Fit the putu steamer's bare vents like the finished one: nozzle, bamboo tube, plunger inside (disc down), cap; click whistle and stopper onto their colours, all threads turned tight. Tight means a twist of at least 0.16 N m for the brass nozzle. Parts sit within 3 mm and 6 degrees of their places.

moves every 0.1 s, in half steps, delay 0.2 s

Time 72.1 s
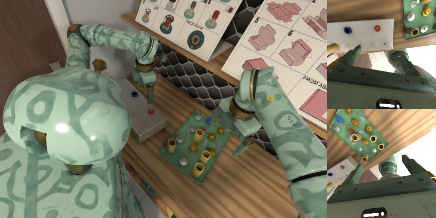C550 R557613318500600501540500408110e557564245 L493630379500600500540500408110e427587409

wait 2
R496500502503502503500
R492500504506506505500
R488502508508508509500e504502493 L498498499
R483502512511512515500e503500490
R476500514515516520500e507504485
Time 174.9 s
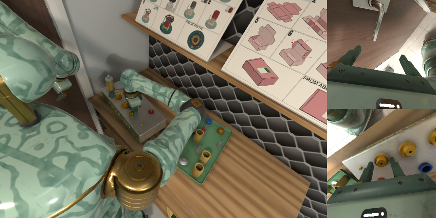C550 R477670385500600500437500577047e537619344 L396626377438575524560565453110e373540367

R500500497502406501500
R501500498502448501500
R500500500500484500500
hold
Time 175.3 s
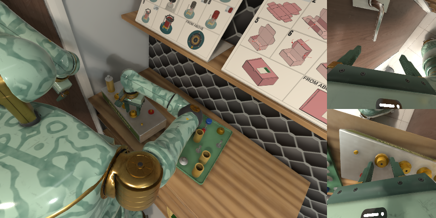C550 R476670384500600500404500527047e536623344 L396626377438575524560565453110e373540367

hold
R501500498500500500460
R501498498500500500460
R498498499500500500460
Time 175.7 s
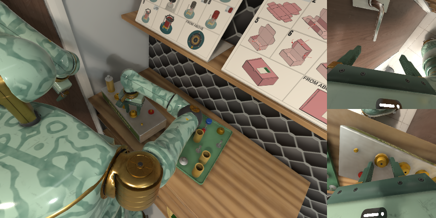C550 R477670385500600500403500525042e536623344 L396626377438575524560565453110e373540367

R500498500500500500490
R500498500500514500490
R500498500501552498490
R501498498501588498500e505480504
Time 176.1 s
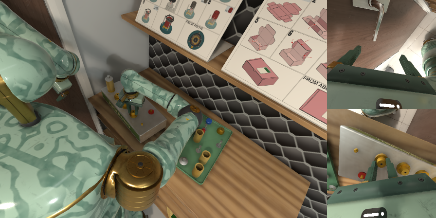C550 R476670384500600499403500526026e536623344 L396626377438575524560565453110e373540367

R501498498501604498500
R501498498500606497500
R500498500500606497500
R500498500500606497500
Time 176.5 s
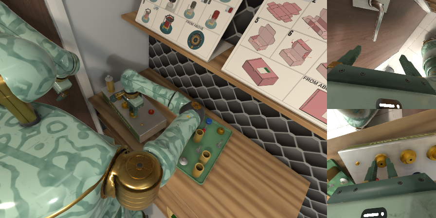C550 R476670384499600500446500584026e537618344 L396626377438575524560565453110e373540367

R500500500500604497500
R501500498498606499500e500476503
R501500498498606499500
R501500498498606499500
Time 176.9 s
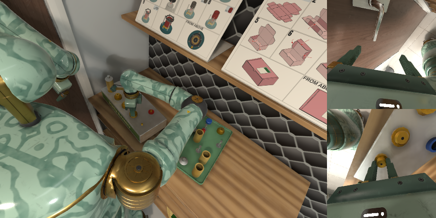C550 R476670384500600500512500599026e537613345 L396626377438575524560565453110e373540367

R500500500498606499500
R500500500498604499500
R501500498500606497500
R503500500500606497500
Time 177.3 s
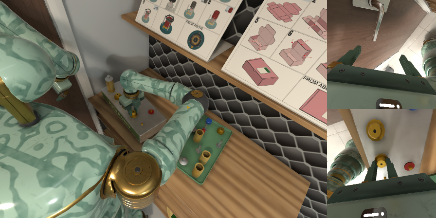C550 R476670384500600500585500553026e537605346 L396626377438575524560565453110e373539367

R503500500500606497500
R503500500501604498500e495476503
R503500500500606497500
R503500500500606497500
